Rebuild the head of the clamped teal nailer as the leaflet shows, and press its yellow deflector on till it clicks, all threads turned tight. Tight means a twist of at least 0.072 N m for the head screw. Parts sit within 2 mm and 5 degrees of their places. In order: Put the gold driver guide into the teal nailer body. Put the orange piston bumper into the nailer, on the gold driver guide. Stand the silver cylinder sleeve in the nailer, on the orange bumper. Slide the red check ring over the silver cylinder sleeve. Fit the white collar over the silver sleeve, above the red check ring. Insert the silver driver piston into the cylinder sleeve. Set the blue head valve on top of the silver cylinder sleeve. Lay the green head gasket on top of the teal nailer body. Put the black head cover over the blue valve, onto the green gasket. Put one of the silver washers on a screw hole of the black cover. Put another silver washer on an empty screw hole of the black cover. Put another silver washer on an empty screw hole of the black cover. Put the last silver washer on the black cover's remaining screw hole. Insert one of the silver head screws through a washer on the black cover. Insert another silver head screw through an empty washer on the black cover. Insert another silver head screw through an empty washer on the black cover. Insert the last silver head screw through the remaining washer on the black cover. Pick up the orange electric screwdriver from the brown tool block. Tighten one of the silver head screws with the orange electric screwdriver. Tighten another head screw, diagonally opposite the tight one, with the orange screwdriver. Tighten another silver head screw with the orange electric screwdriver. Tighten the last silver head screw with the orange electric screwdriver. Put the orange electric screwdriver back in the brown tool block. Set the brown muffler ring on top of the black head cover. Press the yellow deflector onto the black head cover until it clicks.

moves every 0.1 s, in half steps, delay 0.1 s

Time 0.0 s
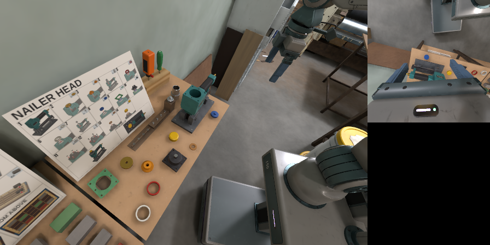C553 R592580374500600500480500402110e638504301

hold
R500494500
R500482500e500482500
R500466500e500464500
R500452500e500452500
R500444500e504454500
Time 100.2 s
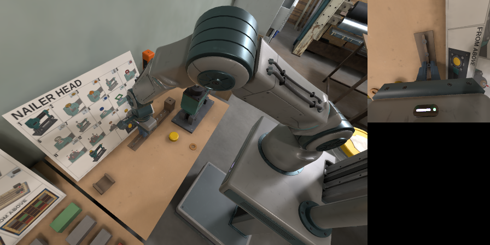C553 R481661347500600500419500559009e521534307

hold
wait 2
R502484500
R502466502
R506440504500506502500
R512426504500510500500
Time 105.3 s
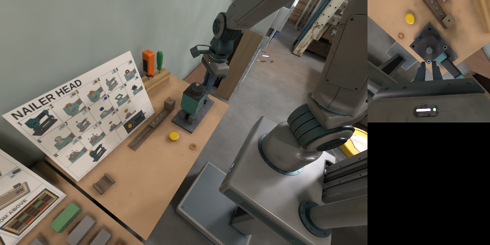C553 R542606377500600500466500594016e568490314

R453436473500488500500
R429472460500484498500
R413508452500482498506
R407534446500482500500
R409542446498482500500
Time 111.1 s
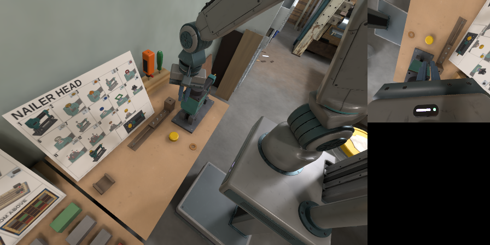C553 R520610358500600500400500505009e564492314

R577472534500478500500e560476511
R559504527502482498500e524492509
R532534513
R510548506500496498500
R502544502
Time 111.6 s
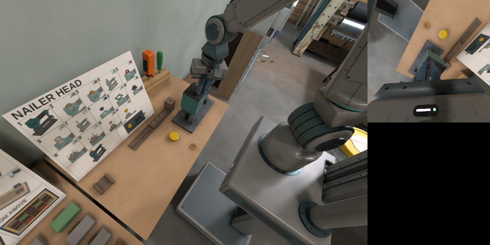C553 R535610364500600500401500490009e574488318

R498532500
R500514498
R500504500
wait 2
R500500500
hold
R500502500
R500506500
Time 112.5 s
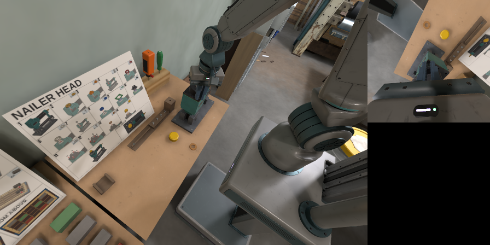C553 R534614364500600500401500490009e570489318

R500508498
hold
R500502500
hold
hold
R500502500500500500507
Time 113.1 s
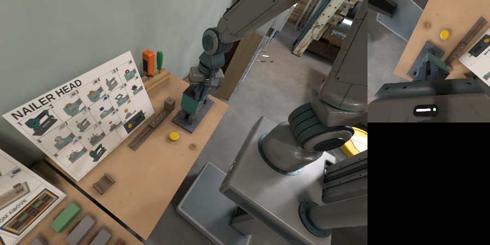C553 R534615364500600500401500490009e569490319

R500500500
hold
hold
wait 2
R500484500
R500464500
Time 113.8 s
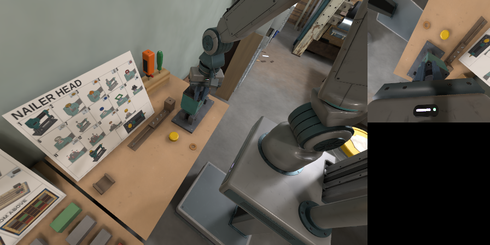C553 R534615364500600500401500490016e570489318

R500440500
R496430500
R474446487500508500500
R449474475500516500500
R427514462500522498500
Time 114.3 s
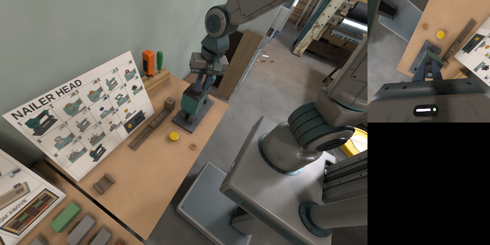C553 R531602363500600500400500493016e580486317

R419542458500524500506
R417558458500524500500
R419560458500524500500
R419562460500524500500e411548470
R421564460500526502500e415552470
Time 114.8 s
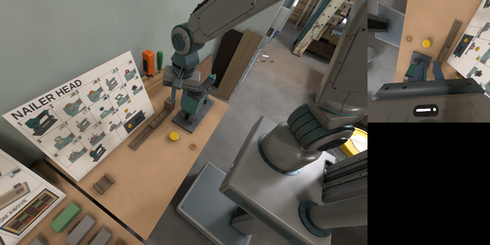C553 R511613353501600500401501514022e562493311

R421566460500526502500
R423566460500526502500
R425568462500524502500
R425570462500524502500
R427574462500524502500
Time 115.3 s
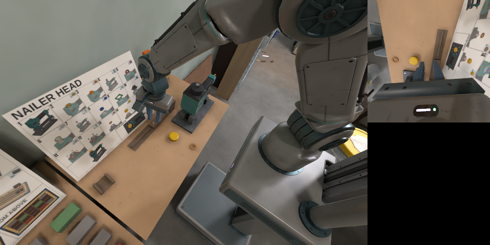C553 R489632342501600500407500538022e538511302

R431576464500524502500
R441574471500524500500
R450570477500522500500
R466564483500518502500
R478556490500514502500
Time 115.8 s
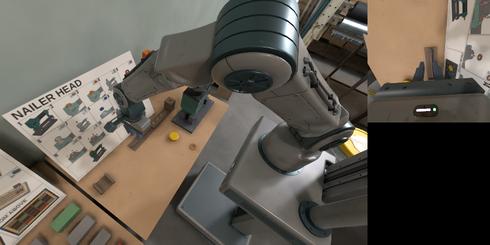C553 R476649335501600500416501554022e527526298

R490540496500510502500
R494528498
R500514500
R500506500
hold
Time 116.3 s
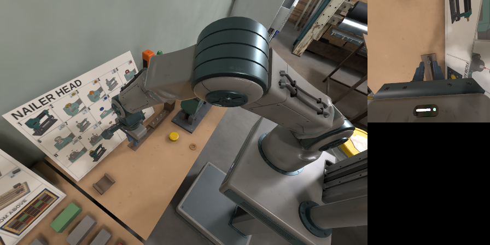C553 R474657334500600500419500559022e522533298

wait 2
R500510500
R500520502
R500522502
R500516500
hold
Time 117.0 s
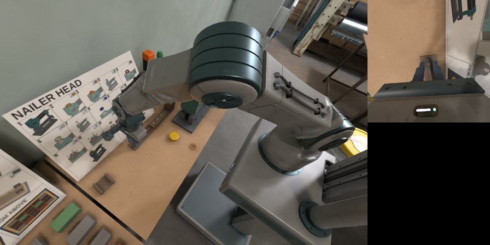C553 R473660334500600500419500559022e521535299

R500504500
hold
R500502500500500500487
R500500500
hold
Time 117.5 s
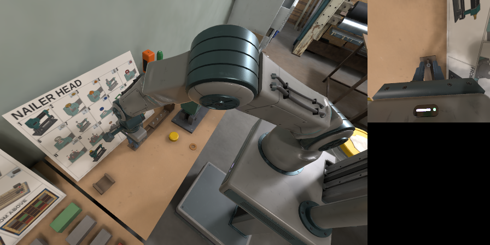C553 R473661334500600500419500559011e520536299

R500498500500500500497
hold
hold
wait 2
R502484502
R504464502500502500500
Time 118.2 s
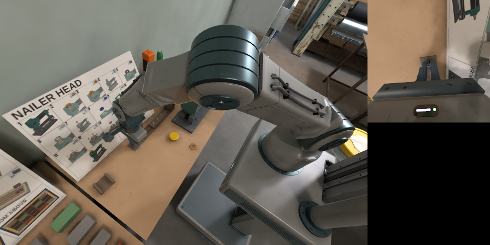C553 R473660334500600500419500559009e521536299

R510438508500508500500
R520424514500514500500e530450489
R533414529500520500500e538440493
R547414537500522500500
R557416547500522498500
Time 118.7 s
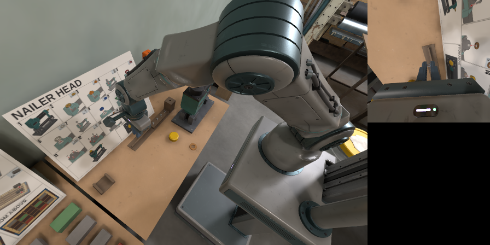C553 R480641339500600500427499568009e529522298

R563420551500522498500
R565424553500524498500
R569426554500524500500
R569428556500522500500
R571430558500522500500
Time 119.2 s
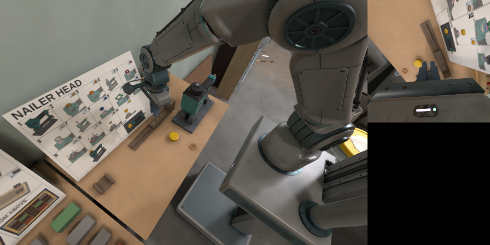C553 R495624351499600500441500581009e540510301

R571432558500522498500
R571434558500522498500
R573436560500522498500
R573444560500522498500e544472515
R563474551500520498500e524486515
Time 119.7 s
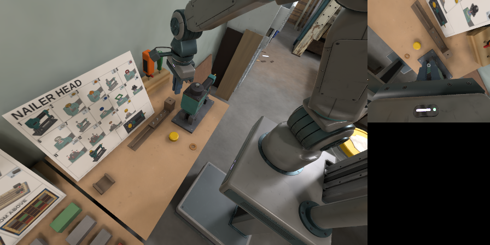C553 R513607366500600500457500590009e553498306

R547506539500516500500e502498516
R528534523
R512546508
R502544500
R498530500
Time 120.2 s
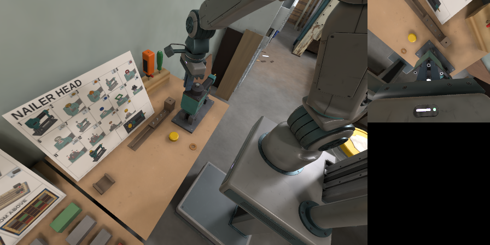C553 R522612372500600500466500594009e552498311

R498516500
hold
R500500500
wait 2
R500502500
R500504500
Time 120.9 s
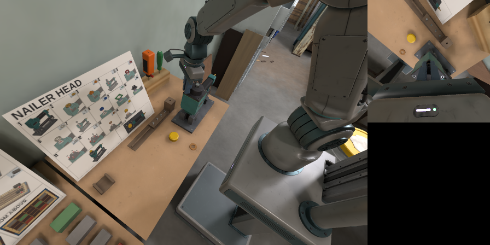C553 R522614372500600500466500594009e551499311

R500506500
R500506502
hold
R500502500
hold
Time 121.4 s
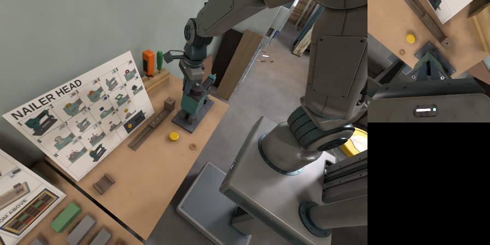C553 R521615373500600500466500594009e550500311

hold
R500502500500500500507
R500500500
hold
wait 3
R500482500
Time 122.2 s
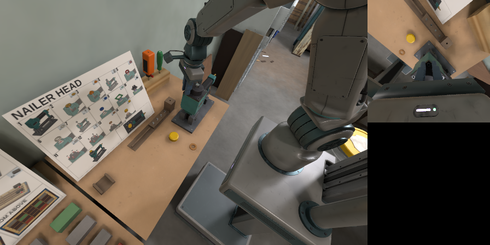C553 R521615373500600500466500594016e550500311

R500460500
R500432500
R496424498
R474462489500498500500
R448516481500496498500
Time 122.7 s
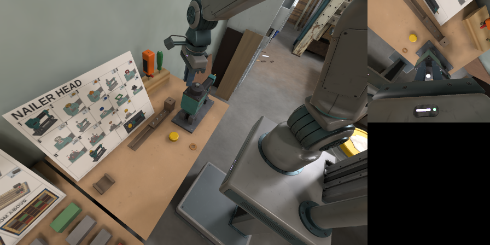C553 R521602372499600500466500594016e558495309

R430564476500494498500
R430586476500492500505
R436594479500492500500
R438598479500492500500
R440602479500492502500
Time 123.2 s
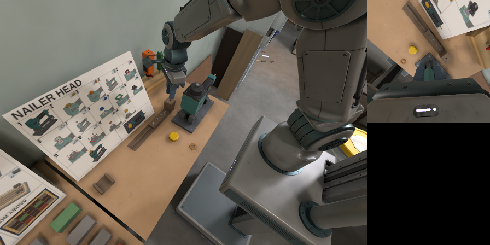C553 R505620367501600500460500592021e544505308

R444602481500494502500e436568507
R454598483500494502500e442568507
R460594485500494502500e450566509
R472582489500494502500
R484568496500496502500
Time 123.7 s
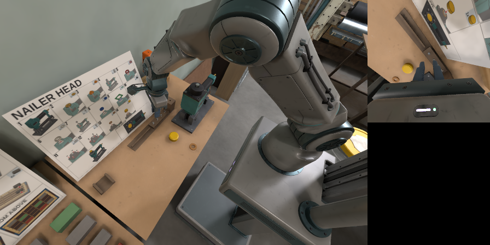C553 R492647362500600500455500589021e526525310

R492550498
R498534498500498500500
R500516500
hold
R500500500
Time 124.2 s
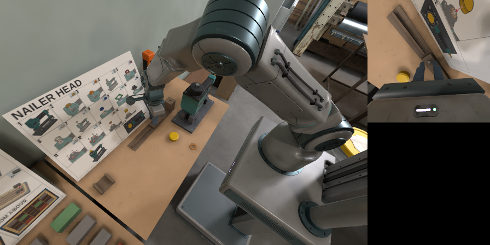C553 R491654362501600500453500588021e523530312

hold
hold
R500506500
R500514502
R500520502
R500518500
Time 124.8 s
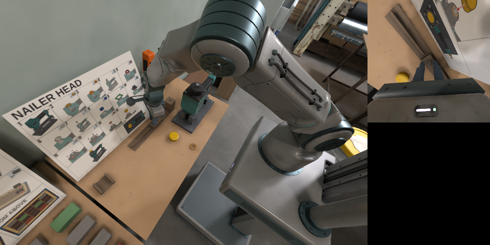C553 R491657362501600500453500588021e522532313

R502516500
R502516500
R500512500
R500508500
hold
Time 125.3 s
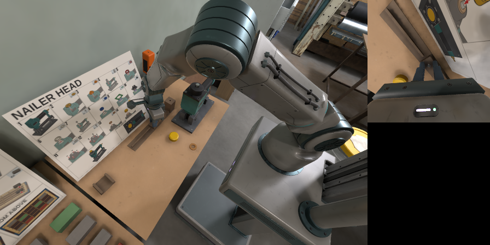C553 R491660362500600500453500588021e521533314

hold
R500500500
R500498500
hold
hold
R500498500500500500486
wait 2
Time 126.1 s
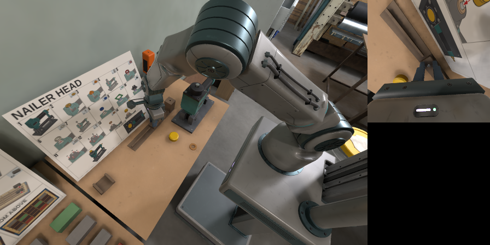C553 R491660362500600500453500588008e521533314

hold
R500500500500500500497
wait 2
R502482500
R502462500500498500500
R502438502500490502500
R506424504500480500500
R512414508500470500500
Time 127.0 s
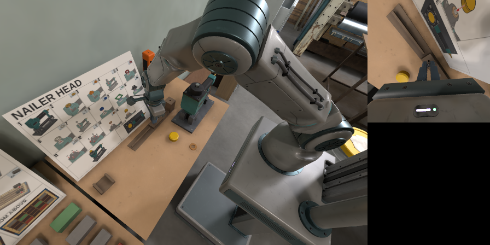C553 R491653362500600500451500587008e524528313

R520410512500464500500
R528412517500460500500
R534414521500460500500
R539420525500460498500
R543422527500460498500
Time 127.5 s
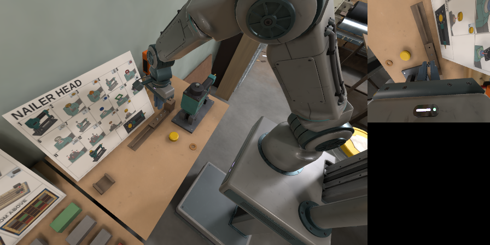C553 R496631365500600500426499568008e536512313

R549426529500460498500e556450511
R551426531500460500500e558452513
R555430533498460500500e560456515
R555432535500460500500e564458517
R559436535500462498500
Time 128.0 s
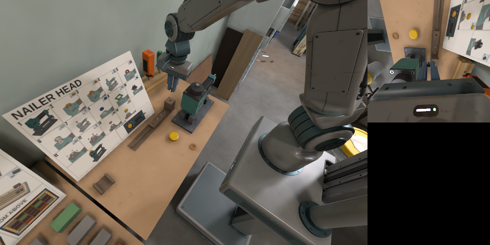C553 R510610373500600500406500535008e555497318

R559438535500460498500
R563444539500460500500
R563456541500462500500
R555494533500466500500
R540536523500470498500
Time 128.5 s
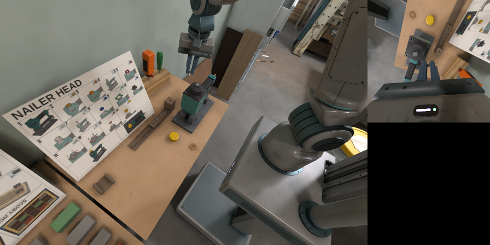C553 R526597383499600500400499501008e569490322

R520560512500482498500
R508558506
R502544502
R500530498
R500516498
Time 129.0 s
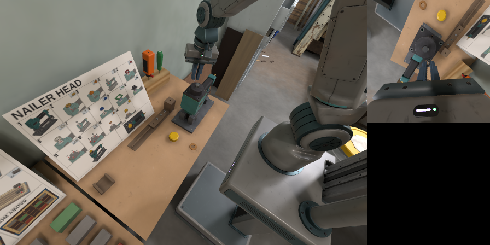C553 R530608385500600500401500490008e563493326

hold
hold
hold
R498502500
R498506500
R498508500
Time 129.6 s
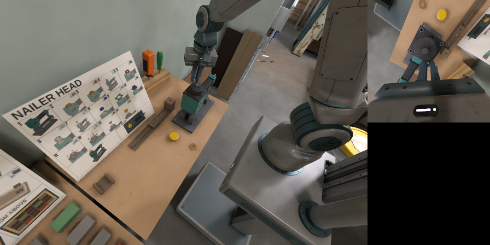C553 R530610385500600500400500490008e562494327

R500508500
R502506500
R502506500
R500506500
R500508500
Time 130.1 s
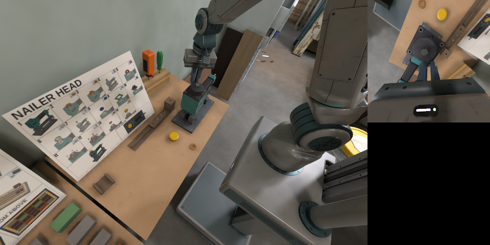C553 R530612385500600500400500490008e561494327

R500510500
R502512500
R500510500
hold
R500500500
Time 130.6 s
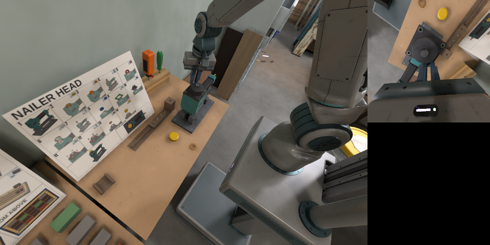C553 R530615385500600500400500490008e560495328

hold
hold
hold
hold
hold
R500500500500500500507
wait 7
R500482500
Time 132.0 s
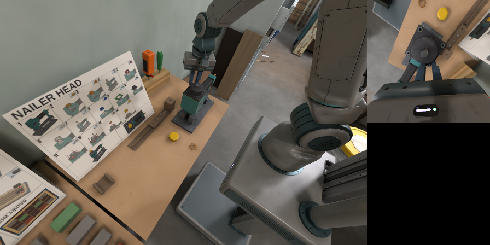C553 R530615385500600500400500490015e560495328

R500464500
R500440500
R498426500500502500500
R484424494500512500500
R470440485500526500500
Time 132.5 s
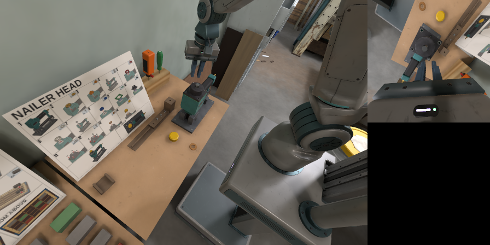C553 R529600384500600500400500493015e568491324

R451482475500534500500
R437522469500538500506
R435550467500538500500
R437558469500538500500
R443562471500538500500
